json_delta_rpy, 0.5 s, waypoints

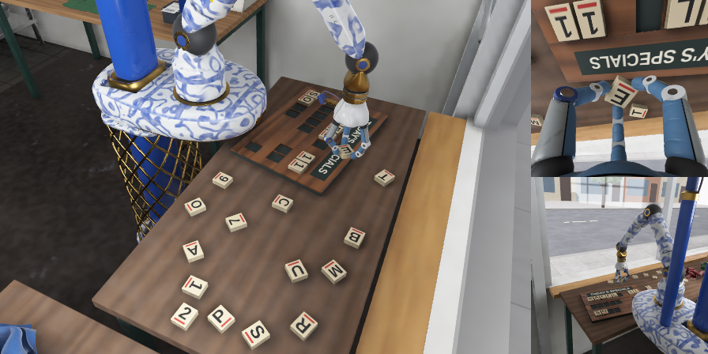R 488 11 79, 1 -7 -100, 72 69 -4, 39, tips 0 -24 145, 27 13 146, -26 12 146. Base. Camera 658 -837 777, -31 65 -69, 90 43 0

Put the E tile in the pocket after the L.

{"arm": {"position": {"x": -82.0, "y": 53.3, "z": -11.2}, "rotation": {"roll": -2.7, "pitch": 0.7, "yaw": 32.4}, "grip": 0.17, "thumb": {"thumb_x": 0.0, "thumb_y": 0.1, "thumb_z": 0.0}, "index": {"index_x": -8.4, "index_y": -1.6, "index_z": -2.0}, "middle": {"middle_x": 8.5, "middle_y": -1.7, "middle_z": -1.7}}, "base": {"forward": -0.1, "left": -0.1, "turn_left": 0.0}}
